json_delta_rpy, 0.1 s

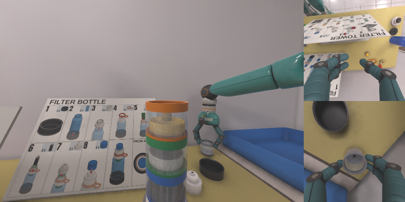R 619 -331 56, 0 1 -100, 79 61 0, 50, tips 0 -34 146, 12 33 147, -12 33 147. L 405 442 339, 0 -1 -100, 14 99 -1, 26, tips 0 21 145, 12 -21 146, -12 -21 146. Base. Camera 196 -12 282, 99 -13 -7, -13 -99 0

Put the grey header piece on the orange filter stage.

{"right": {"position": {"x": -1.0, "y": 1.0, "z": 8.3}, "grip": 0.28, "thumb": {"thumb_x": 0.0, "thumb_y": 8.3, "thumb_z": -1.9}, "index": {"index_x": 0.0, "index_y": -6.5, "index_z": -1.9}, "middle": {"middle_x": 0.0, "middle_y": -6.6, "middle_z": -1.9}}, "left": {"grip": 0.12, "thumb": {"thumb_x": 0.0, "thumb_y": -8.0, "thumb_z": -3.4}, "index": {"index_x": 0.0, "index_y": 6.3, "index_z": -2.3}, "middle": {"middle_x": 0.0, "middle_y": 6.6, "middle_z": -2.3}}}
